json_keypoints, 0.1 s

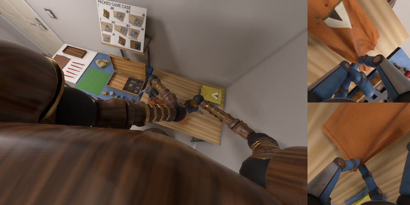R 502 -218 107, 3 -1 -100, 100 -2 3, 1, tips 0 -9 179, 146 0 157, 0 11 179, -145 0 159. L 503 177 115, -19 0 -98, -98 2 19, 2, tips 0 9 178, -26 0 114, 1 -13 179, -140 0 160. Base. Head 18 69. Camera 90 14 1127, 34 12 -93, 31 -95 0
{"right": {"points": [497.7, -216.9, 226.7, 491.4, -217.3, 106.4, 512.4, -217.7, 107.1], "thumb": [0.0, -9.4, 178.6], "index": [146.1, 0.0, 157.4], "middle": [0.1, 11.3, 179.2], "ring": [-145.1, 0.0, 158.5]}, "left": {"points": [524.9, 176.4, 232.8, 491.8, 177.0, 116.9, 513.5, 176.6, 112.8], "thumb": [0.0, 9.1, 177.6], "index": [-26.2, 0.0, 113.9], "middle": [0.5, -12.6, 179.2], "ring": [-140.1, 0.0, 160.4]}, "base": [0.0, 0.0, 0.000], "head": [0.319, 1.197]}

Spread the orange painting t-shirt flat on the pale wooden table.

{"right": {"points": [506.6, -217.2, 216.9, 505.1, -217.6, 96.5, 525.1, -217.9, 97.9], "thumb": [0.0, -5.4, 176.7], "index": [146.1, 0.0, 157.5], "middle": [0.2, 5.0, 175.9], "ring": [-145.6, 0.0, 157.9]}, "left": {"points": [534.0, 176.4, 226.3, 505.1, 176.7, 109.4, 524.9, 176.3, 106.2], "thumb": [0.0, 3.2, 174.8], "index": [-26.2, 0.0, 113.6], "middle": [0.4, -5.6, 175.7], "ring": [-140.3, 0.0, 160.3]}}
